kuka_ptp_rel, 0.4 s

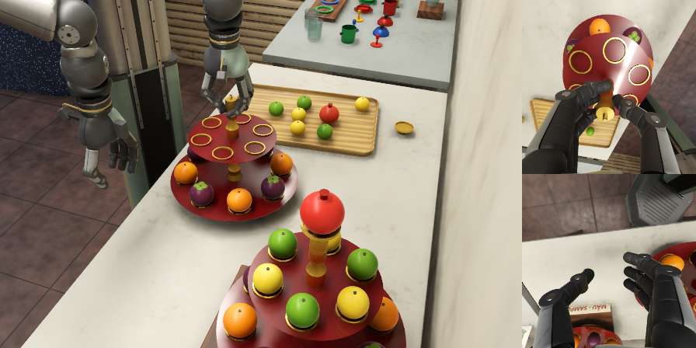R joints 99 55 -123 120 -65 -8 28, 419 -285 985, -1 0 -100, -54 84 1, 44, tips 0 -31 145, 23 29 146, 0 30 146, -23 29 146. L joints 116 -1 -128 109 -46 13 -116, 427 -13 1043, 0 1 -100, -67 -75 0, 16, tips 0 13 143, 23 -5 143, 0 -21 147, -23 -12 146. Torso joints 886. Base. Camera 1198 -473 1585, -63 45 -63, 58 82 0

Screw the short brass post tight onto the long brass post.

R: PTP_REL {A1 -0.01, A2 0.00, A3 0.00, A4 -0.05, A5 0.02, A6 0.02, A7 -0.05}
R: GRIP(43.9)
L: PTP_REL {A1 -0.01, A2 -0.03, A3 -0.01, A4 -0.06, A5 0.00, A6 0.04, A7 -0.02}
L: GRIP(21.5)
L: SET_thumb({thumb_x 0.0, thumb_y 7.7, thumb_z 2.4})
L: SET_index({index_x 0.0, index_y -3.4, index_z 0.0})
L: SET_middle({middle_x 0.0, middle_y -8.6, middle_z 1.3})
L: SET_ring({ring_x 0.0, ring_y -5.5, ring_z 1.0})
